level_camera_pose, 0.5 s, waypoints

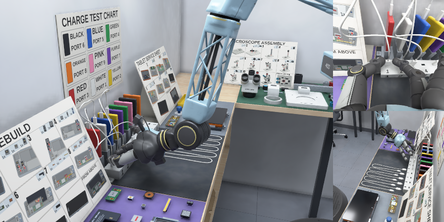R -152 497 896, -82 45 35, 36 -6 93, 18, tips 0 -21 176, 30 126 155, 0 20 178, -30 126 155. Base. Camera 574, 0 36 93, 100 -1 0
R462624474418545535536494593018t500500500i500500500m500500500r500500500 B500500500

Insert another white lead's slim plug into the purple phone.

R475622470418546535536494593018t500500499
